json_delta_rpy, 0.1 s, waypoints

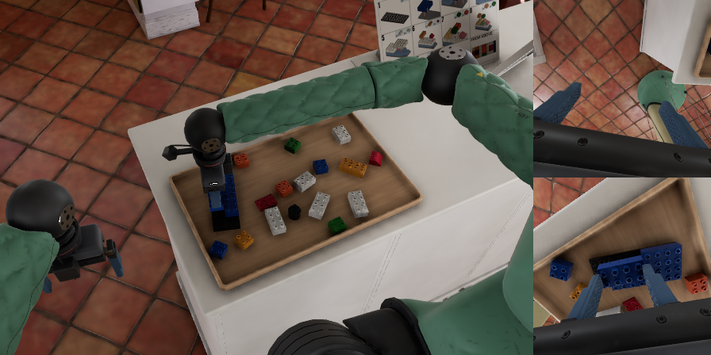R 632 295 83, 0 0 -100, 100 -8 0, 56. L 406 559 230, 0 0 -100, 0 -100 0, 110. Base. Camera -48 360 1033, 58 -16 -80, -26 -97 1

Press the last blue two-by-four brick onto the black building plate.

{"right": {"position": {"x": -0.1, "y": 0.3, "z": -2.6}, "rotation": {"roll": -0.1, "pitch": 0.1, "yaw": -1.0}, "grip": 0.42}, "left": {"position": {"x": -0.2, "y": -0.1, "z": 0.0}}, "base": {"forward": -0.1, "left": 0.4, "turn_left": 0.0}}
